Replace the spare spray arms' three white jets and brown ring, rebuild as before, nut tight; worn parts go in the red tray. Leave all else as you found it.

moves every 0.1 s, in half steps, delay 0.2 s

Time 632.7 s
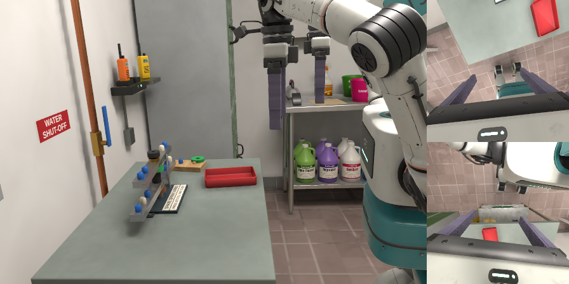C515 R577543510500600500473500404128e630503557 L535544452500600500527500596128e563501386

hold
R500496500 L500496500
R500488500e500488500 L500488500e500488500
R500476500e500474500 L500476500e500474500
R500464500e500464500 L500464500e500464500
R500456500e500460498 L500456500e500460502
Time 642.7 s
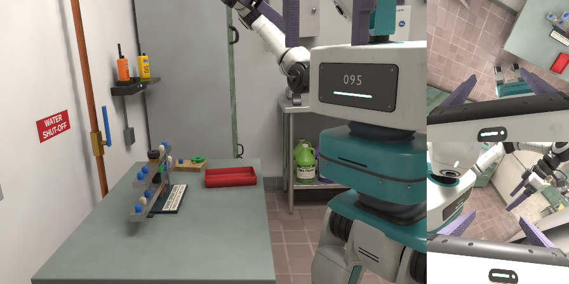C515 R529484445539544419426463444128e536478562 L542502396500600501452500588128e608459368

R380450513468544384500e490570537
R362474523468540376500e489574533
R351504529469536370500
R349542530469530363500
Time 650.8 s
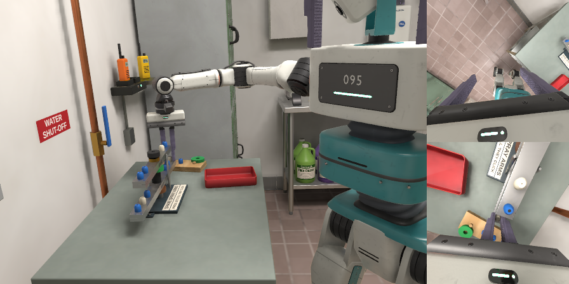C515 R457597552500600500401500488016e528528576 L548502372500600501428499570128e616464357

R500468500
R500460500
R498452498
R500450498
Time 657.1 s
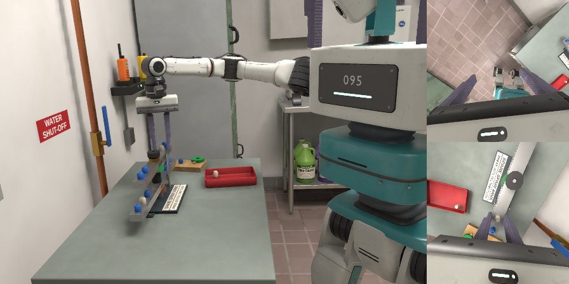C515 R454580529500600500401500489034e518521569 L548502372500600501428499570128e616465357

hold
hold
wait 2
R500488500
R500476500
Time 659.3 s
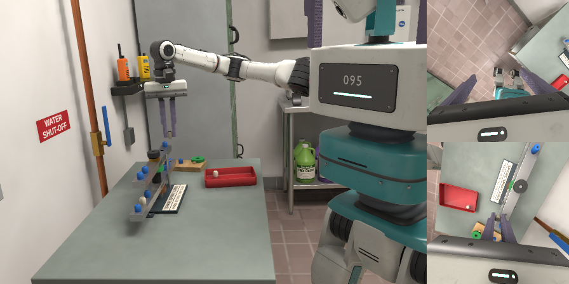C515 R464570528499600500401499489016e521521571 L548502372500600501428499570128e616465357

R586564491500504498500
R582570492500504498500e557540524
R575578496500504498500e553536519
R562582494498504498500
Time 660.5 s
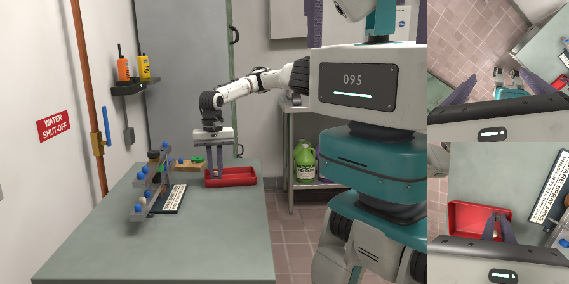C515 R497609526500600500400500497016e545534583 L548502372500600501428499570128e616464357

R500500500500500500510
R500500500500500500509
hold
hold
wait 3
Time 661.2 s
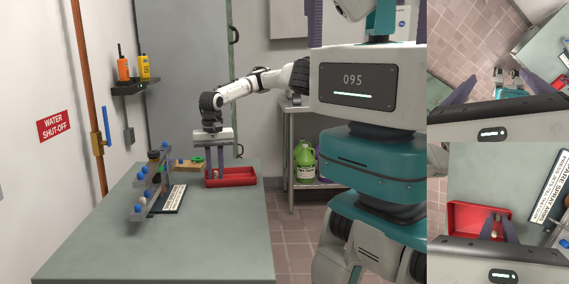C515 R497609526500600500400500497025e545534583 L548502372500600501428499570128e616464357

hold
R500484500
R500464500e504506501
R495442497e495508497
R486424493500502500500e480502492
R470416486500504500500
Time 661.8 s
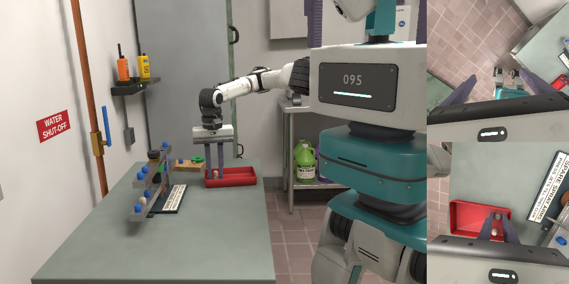C515 R497605526500600500400500497025e546535583 L548502372500600501428499570128e616464357

R456418479500506500525
R442426472
R433436468502504500500
R429442465500506500500
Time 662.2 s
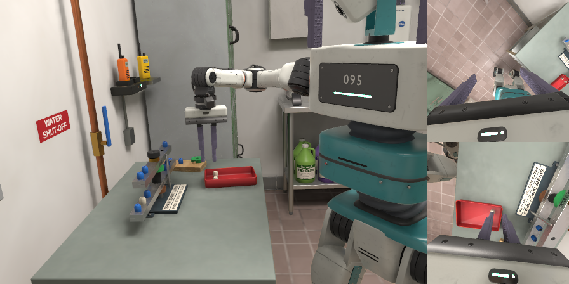C515 R491588523499600499400499499025e538532581 L548502372500600501428499570128e616464357

R426448463500506500500
R422456462500504500500
R418464461500504502500
R417474459500504502500e446456442
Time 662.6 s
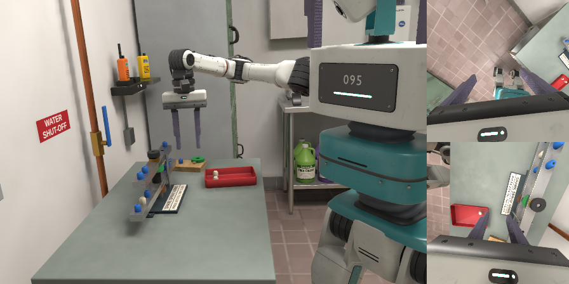C515 R475574515500600500400500503050e522522572 L548502372500600501428499570128e616464357

R420486463500504502500
R436508471500504502500
R459532482
R480540494498502502500
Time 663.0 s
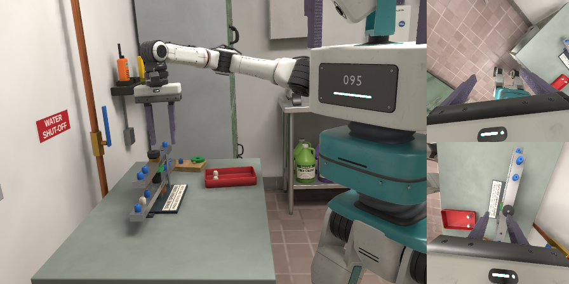C515 R457568506500600500400500506050e509513559 L548502372500600501428499570128e616465357

R494536499
R500526502
R500512500
R500504500
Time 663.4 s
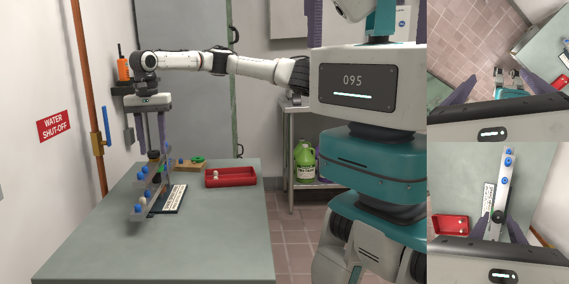C515 R452575504500600500400500508050e506514556 L548502372500600501428499570128e616465357

hold
hold
R500500500500546500500
R500500500500584500460e500492498
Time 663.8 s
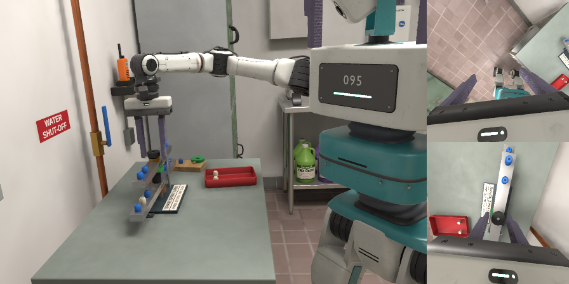C515 R452577504500600500400500508050e506514556 L548502372500600501428499570128e616465357

R500500500500562500460
R500500500500522500460
hold
R504500499500500498463
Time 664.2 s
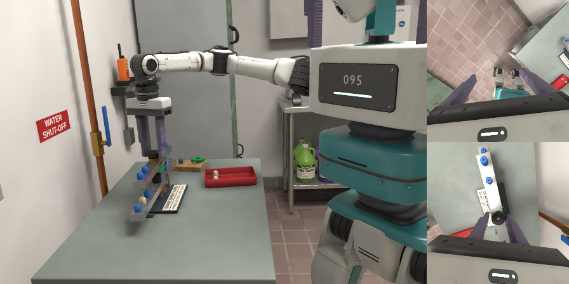C515 R452577504500600500412500548044e506513556 L548502372500600501428499570128e616464357

R504500499500500500500
R504500499500492500500
R504500499500454498500
R504500499500412500500
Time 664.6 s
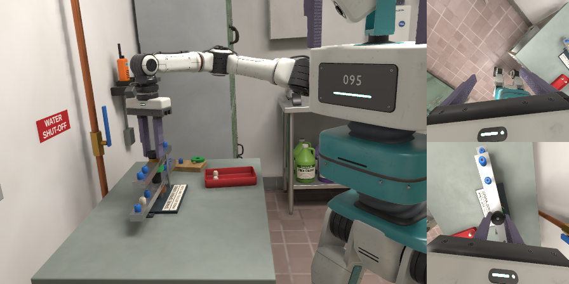C515 R451577504499600500412499547036e506513556 L548502372500600501428499570128e616465357

R502500498500392500500
R503500497500388500500
R503500497500388500500e500500500
R503500497500388500500
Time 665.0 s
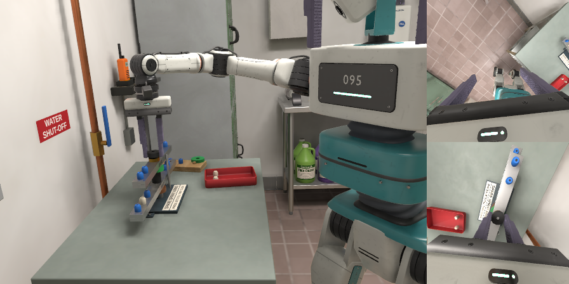C515 R451577504499600500401499485035e506514556 L548502372500600501428499570128e616464357

R503500497500388500500
R503500497500388500500e500500500
R503500497500390500500
R503500497500390500500
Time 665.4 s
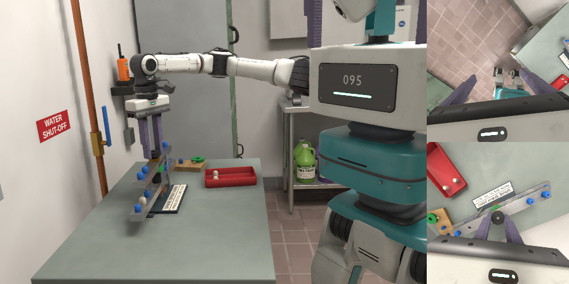C515 R451577504500600499444499417035e506515556 L548502372500600501428499570128e616465357

R503500497500388500500
R503500497500388500500e500494498
R503500497500388500500
R504500499500388500500
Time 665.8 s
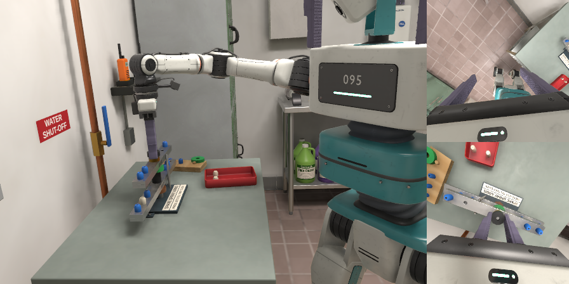C515 R451577504500600500523500403035e506516556 L548502372500600501428499570128e616464357

R504500499500388500500
R504500499500388500500
R504500499500388500500e500498500
R504500499500388500500
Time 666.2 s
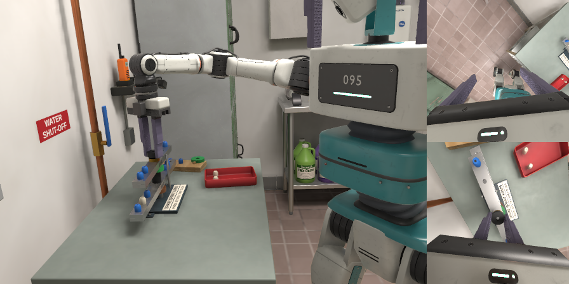C515 R451577504500600500588500452035e506515556 L548502372500600501428499570128e616465357

R504500499500388500500
R504500499500388500500
R504500499500390500500e500498500
R502500500500390500500
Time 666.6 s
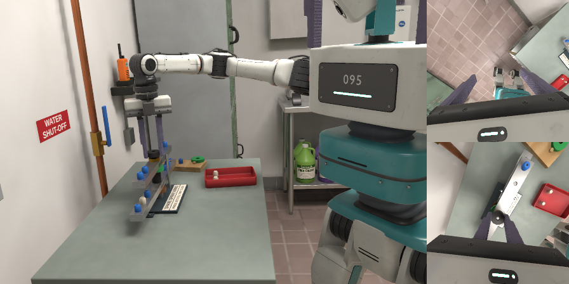C515 R452577504500600500595500533035e506516556 L548502372500600501428499570128e616464357

R502500500500388500500
R502500500500388500500
R502500500500388500500e500498500
R502500500500388500500
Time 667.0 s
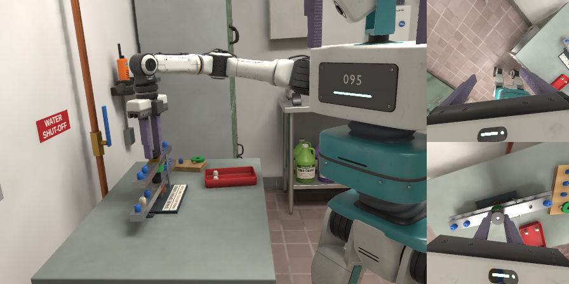C515 R452577504500600500540500592035e506516556 L548502372500600501428499570128e616464357

R502500498500390500500
R502500498500398500515
R502500498500436500500
R502500498500476500500
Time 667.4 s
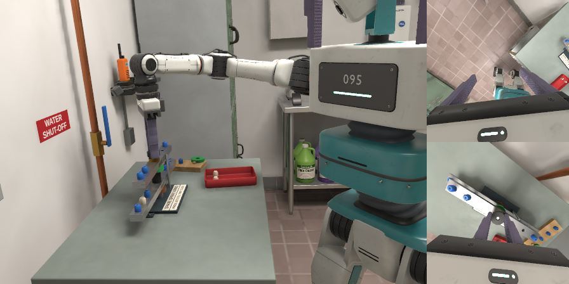C515 R452577504500600500460500592035e506516556 L548502372500600501428499570128e616464357

hold
hold
hold
R500500500500508500500
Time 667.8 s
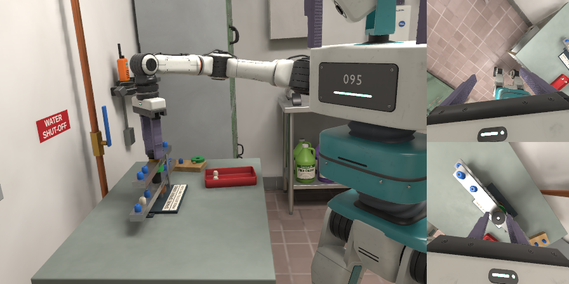C515 R452577504500600500443500582050e506517556 L548502372500600501428499570128e616464357

R500500500500546500500e502496502
R500500500500588500500
R500500500500606500500
R500500502500610500500e502494502
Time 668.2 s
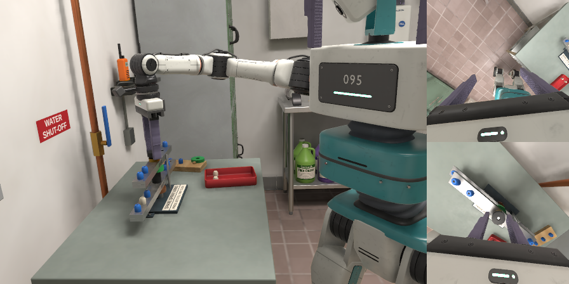C515 R452577504500600500464500593050e506517556 L548502372500600501428499570128e616464357

R500500502500610500500
R500500500500608500500
R500500500500608500500
R500500500500610500500e500492498
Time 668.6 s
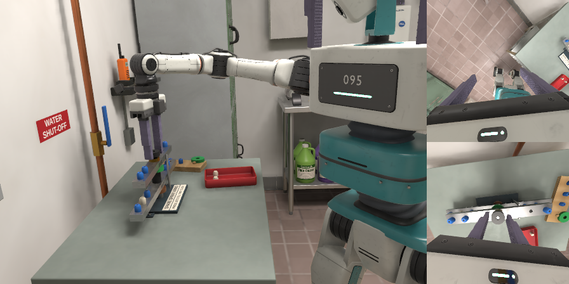C515 R452577504500600500545500589050e506516556 L548502372500600501428499570128e616465357

R500500500500610500500
R500498498500610500500
R500500500500610500500
R500500500500608500500
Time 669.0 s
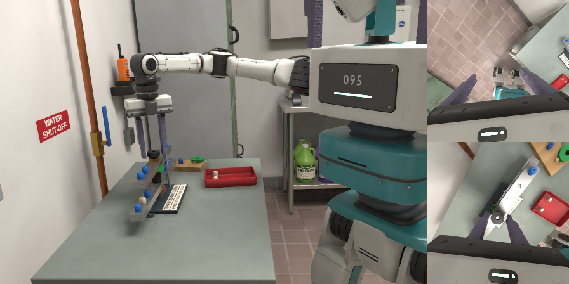C515 R452577504500600500596500527050e506515556 L548502372500600501428499570128e616465357

R500502500500608498500e502496502
R500502500500610498500
R500500500500610500500
R500500500500610500500
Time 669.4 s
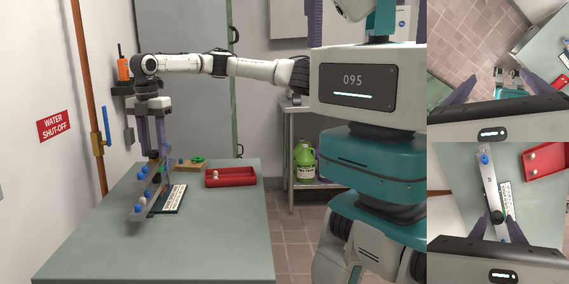C515 R452577504501600500585499447050e506515556 L548502372500600501428499570128e616464357

R500498500500610500500e502494502
R500500500500608500500
R500500498500608500500
R500500500500610500500
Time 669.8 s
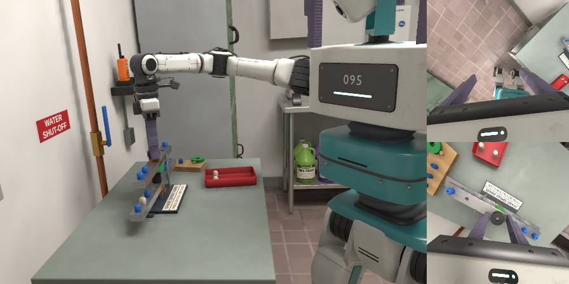C515 R452577504500600499517499401050e506515556 L548502372500600501428499570128e616464357

R500500502500610500500e502494502
R500500500500610500500
R500500500500608500500
R500500500500608500500
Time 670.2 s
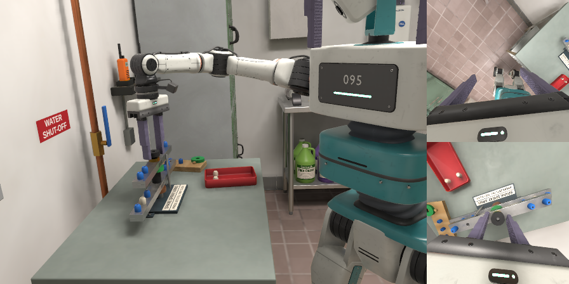C515 R452577504500600500438500421050e506514556 L548502372500600501428499570128e616464357

R500500500500610500500e502496502
R500500500500610500500
R500500500500610500500
R500500500500602500500
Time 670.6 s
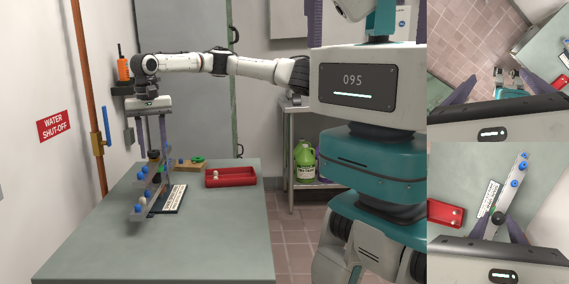C515 R452577504500600500400500493050e506514556 L548502372500600501428499570128e616464357

R500500500500562500500
R500500500500522500500
hold
hold
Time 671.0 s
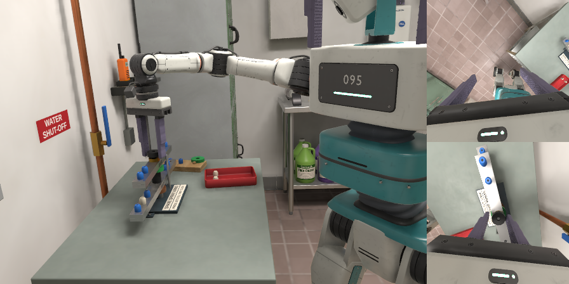C515 R452577504500600500413500550050e506514556 L548502372500600501428499570128e616464357

R500500500500498500460
R500500500500498500460
R500500500500500500460
Re502494502
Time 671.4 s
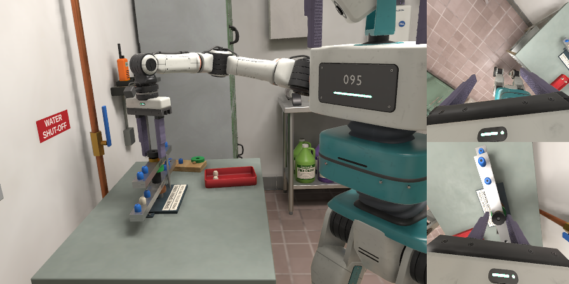C515 R452577504500600500413500550050e506514556 L548502372500600501428499570128e616464357

R500500502500500500460
R504500499500500500490
R504500499500492500490
R504500499500452500490
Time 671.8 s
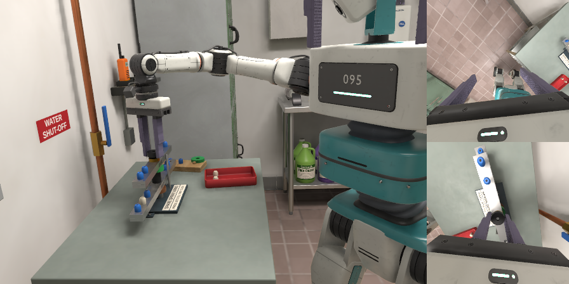C515 R451577504500600500414499550037e506513556 L548502372500600501428499570128e616464357

R504500499500412500500
R504500499500394500500e503502503
R504500499500390500500
R502500500500388498500
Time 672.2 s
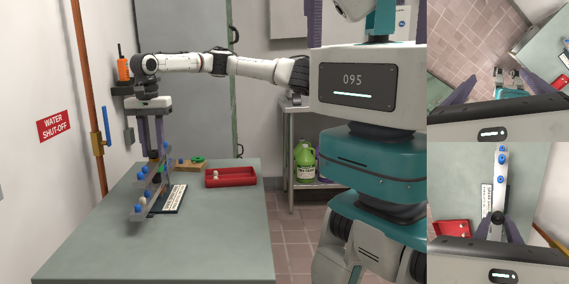C515 R451577504499600500400499508037e506514556 L548502372500600501428499570128e616464357

R502500500500388498500e500500500
R502500500500390500500
R502500500500390500500
R502500500500390500500
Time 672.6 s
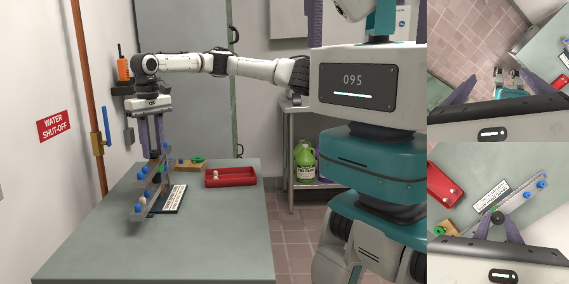C515 R452577504499600500428499431037e506514556 L548502372500600501428499570128e616464357

R502500500500392500500e500494498
R502500498502392500500
R502500498502390500500
R502500498500390500500
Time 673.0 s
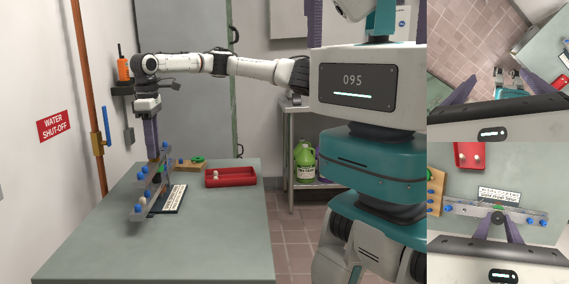C515 R452577504500600499502499400037e506515556 L548502372500600501428499570128e616465357

R502500498500390500500
R502500498502390500500e500496498
R502500498502390500500
R502500498500390500500
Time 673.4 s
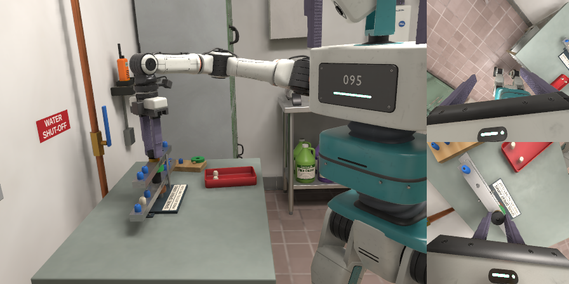C515 R452577504500600499575499434037e506516556 L548502372500600501428499570128e616465357

R503500497500390500500
R503500497500390500500
R503500497500390500500e500498500
R503500497500390500500
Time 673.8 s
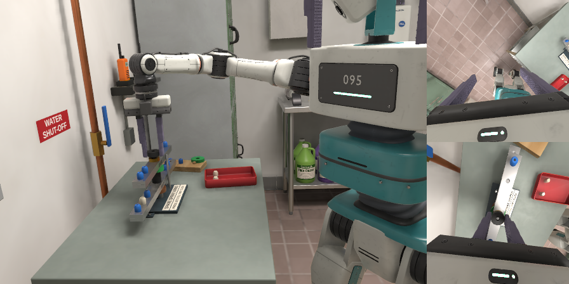C515 R452577504500600500599500512037e506516556 L548502372500600501428500570128e616464357

R503500497500390500500
R503500497500390500500
R503500497500390500500e500500500
R503500497500390500500
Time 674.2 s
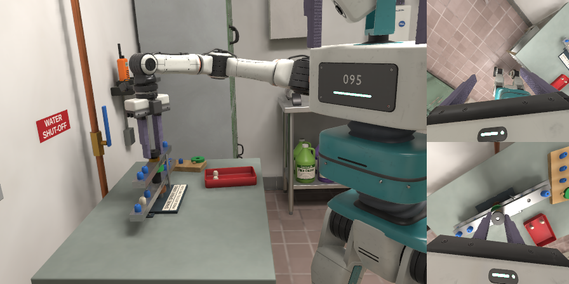C515 R451577504500600501558500582037e506516556 L548502372500600501428500570128e616464357

R503500497500390498500
R503500497500390498500e500500500
R504500499500398500512
R504500499500436500500
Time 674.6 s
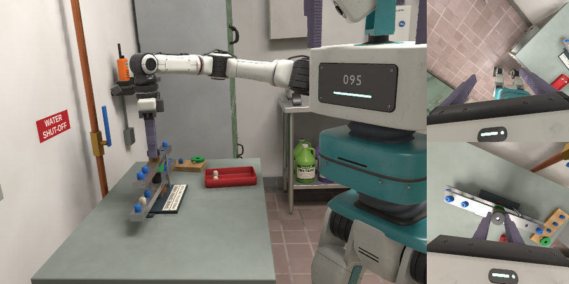C515 R451576504499600500478500598037e506517556 L548502372500600501428499570128e616464357

hold
hold
hold
hold
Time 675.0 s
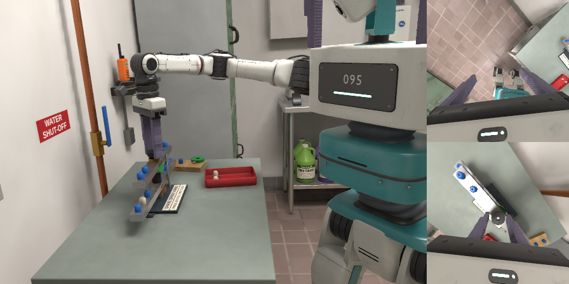C515 R452576504499600500443500582049e506517556 L548502372500600501428499570128e616464357

R500500500500508500500
R500500500500546500500
R500500500500586500500e500494498
R500500500500606500500
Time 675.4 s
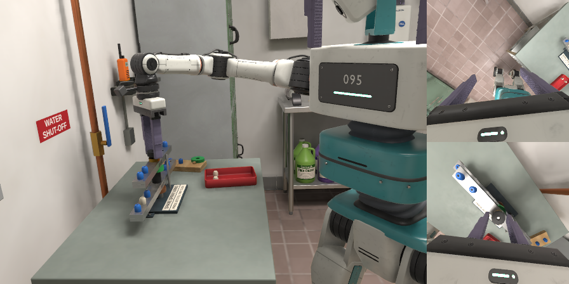C515 R452576504499600500449500586049e506517556 L548502372500600501428499570128e616464357

R500498500500610500500
R500500500500610500500
R500500500500608500500e500494498
R500500500500608500500
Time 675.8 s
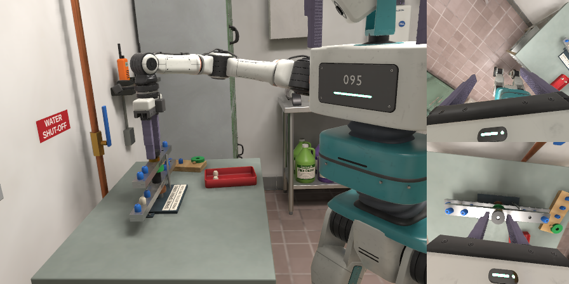C515 R452576504500600500526500597049e506516556 L548502372500600501428499570128e616465357

R500500500500610500500
R500502500500610500500
R500500500500610500500e502494502
R500500500500610500500
